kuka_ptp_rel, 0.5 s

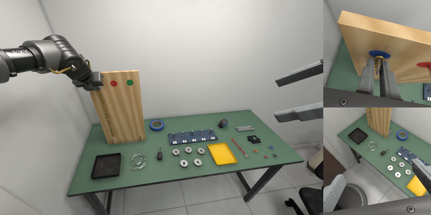R joints 43 111 26 144 -59 44 -50, 292 -329 1432, 60 41 -69, 67 -73 15, 110. L joints 115 5 -127 60 -44 6 -34, 804 109 1255, 66 -10 -75, -14 -99 0, 10. Torso joints 869. Camera 135 -25 1580, 77 -23 -60, -28 -96 0

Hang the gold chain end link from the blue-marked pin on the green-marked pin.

R: PTP_REL {A1 -0.11, A2 0.02, A3 -0.02, A4 -0.02, A5 0.04, A6 -0.08, A7 -0.04}
L: PTP_REL {A1 3.35, A2 3.19, A3 1.85, A4 8.74, A5 -2.20, A6 -3.07, A7 2.88}
L: GRIP(0.2)
